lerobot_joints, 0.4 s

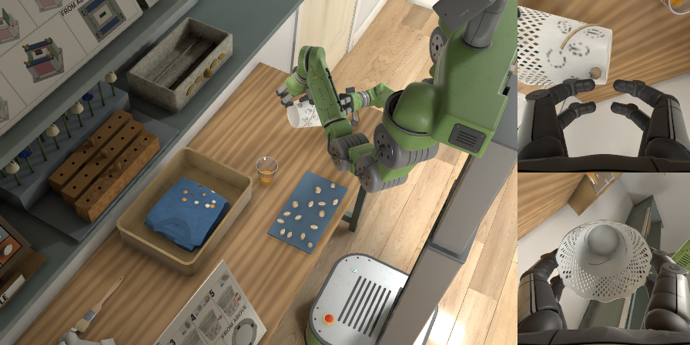R joints 50 -4 24 39 140 -135 -122, 437 -246 161, 57 81 14, -70 40 59, 112, tips 18 -65 147, 18 63 147, -18 64 147, -18 -62 147. L joints -40 16 29 70 39 -118 -45, 521 -165 235, 27 -20 -94, 57 82 -2, 23, tips 18 19 131, 18 -19 131, -18 -18 131, -18 19 131. Torso joints 838. Base. Camera -22 1138 1606, 28 -55 -78, -87 -49 3
{"right_j1.pos": 49.8, "right_j2.pos": -3.7, "right_j3.pos": 24.2, "right_j4.pos": 39.5, "right_j5.pos": 140.4, "right_j6.pos": -135.5, "right_j7.pos": -121.8, "right_grip.pos": 89, "right_thumb_x.pos": 18.5, "right_thumb_y.pos": -64.6, "right_thumb_z.pos": 147.0, "right_index_x.pos": 18.4, "right_index_y.pos": 63.5, "right_index_z.pos": 147.1, "right_middle_x.pos": -18.4, "right_middle_y.pos": 63.6, "right_middle_z.pos": 147.1, "right_ring_x.pos": -18.4, "right_ring_y.pos": -62.5, "right_ring_z.pos": 147.2, "left_j1.pos": -39.9, "left_j2.pos": 16.4, "left_j3.pos": 29.4, "left_j4.pos": 70.1, "left_j5.pos": 39.0, "left_j6.pos": -118.4, "left_j7.pos": -44.7, "left_grip.pos": 18, "left_thumb_x.pos": 18.4, "left_thumb_y.pos": 19.4, "left_thumb_z.pos": 130.8, "left_index_x.pos": 18.4, "left_index_y.pos": -19.2, "left_index_z.pos": 130.7, "left_middle_x.pos": -18.4, "left_middle_y.pos": -18.5, "left_middle_z.pos": 130.6, "left_ring_x.pos": -18.4, "left_ring_y.pos": 18.5, "left_ring_z.pos": 130.7, "t1.pos": 838.2, "forward.pos": 0.0, "left.pos": 0.0, "turn_left.pos": 0.0}

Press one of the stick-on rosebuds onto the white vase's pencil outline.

{"right_j1.pos": 49.8, "right_j2.pos": -3.6, "right_j3.pos": 24.2, "right_j4.pos": 39.4, "right_j5.pos": 140.6, "right_j6.pos": -135.6, "right_j7.pos": -121.8, "right_grip.pos": 77, "right_thumb_x.pos": 18.3, "right_thumb_y.pos": -35.7, "right_thumb_z.pos": 150.0, "right_index_x.pos": 19.4, "right_index_y.pos": 19.8, "right_index_z.pos": 148.2, "right_middle_x.pos": -17.4, "right_middle_y.pos": 24.5, "right_middle_z.pos": 148.2, "right_ring_x.pos": -17.4, "right_ring_y.pos": -26.5, "right_ring_z.pos": 148.2, "left_j1.pos": -41.0, "left_j2.pos": 16.3, "left_j3.pos": 29.9, "left_j4.pos": 70.0, "left_j5.pos": 38.9, "left_j6.pos": -118.9, "left_j7.pos": -43.4, "left_grip.pos": 18, "left_thumb_x.pos": 18.4, "left_thumb_y.pos": 19.9, "left_thumb_z.pos": 131.5, "left_index_x.pos": 18.4, "left_index_y.pos": -19.8, "left_index_z.pos": 131.0, "left_middle_x.pos": -18.4, "left_middle_y.pos": -18.7, "left_middle_z.pos": 130.2, "left_ring_x.pos": -18.4, "left_ring_y.pos": 18.6, "left_ring_z.pos": 130.3, "t1.pos": 838.2, "forward.pos": 0.0, "left.pos": 0.0, "turn_left.pos": 0.0}
